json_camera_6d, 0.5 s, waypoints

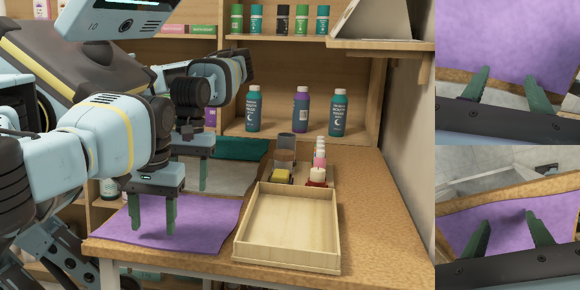R -118 146 797, -1 94 35, -98 -9 20, 57. L -67 89 990, -4 98 19, -97 -8 21, 56. Base. Camera 397, 2 -96 -27
{"right": {"position": [-0.118, 0.146, 0.797], "rotation": [-0.221, 0.338, -0.915, -0.975, -0.089, 0.203], "gripper": 0.057}, "left": {"position": [-0.067, 0.089, 0.990], "rotation": [-0.222, 0.178, -0.959, -0.974, -0.077, 0.211], "gripper": 0.056}, "base": [0.000, 0.000, 0.000]}

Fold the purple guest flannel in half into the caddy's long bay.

{"right": {"position": [-0.116, 0.163, 0.802], "rotation": [-0.220, 0.336, -0.916, -0.975, -0.081, 0.205], "gripper": 0.057}, "left": {"position": [-0.067, 0.110, 0.996], "rotation": [-0.213, 0.171, -0.962, -0.976, -0.076, 0.202], "gripper": 0.056}, "base": [0.000, 0.000, 0.000]}
